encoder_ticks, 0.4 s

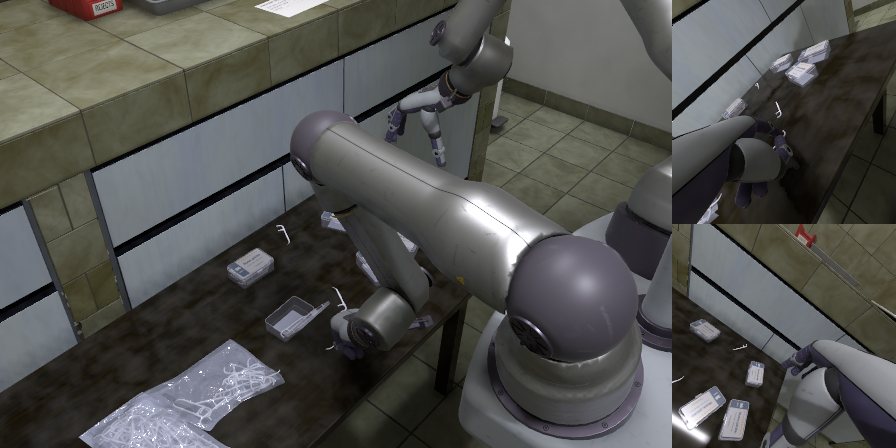R joints 2 45 114 41 -23 -52, 523 -245 269, 0 0 -100, 100 0 0, 106, tips 16 -12 136, 28 115 137, 6 116 138, -18 116 134. L joints -8 92 115 10 -58 -28, 389 67 10, -3 1 -100, -92 40 4, 0, tips 36 -85 104, 30 -126 132, 5 -28 84, -11 -25 77. Camera -106 651 941, 54 -57 -62, -73 -68 0
2072,2556,3343,2510,1789,1452,106,16,-12,136,28,115,137,6,116,138,-18,116,134,1953,3091,3356,2157,1387,1729,0,36,-85,104,30,-126,132,5,-28,84,-11,-25,77

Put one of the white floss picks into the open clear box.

2072,2556,3343,2510,1790,1451,106,16,-12,136,28,115,137,6,116,138,-18,116,134,1924,3114,3391,2175,1343,1753,0,36,-85,104,30,-123,133,5,-28,84,-11,-25,77
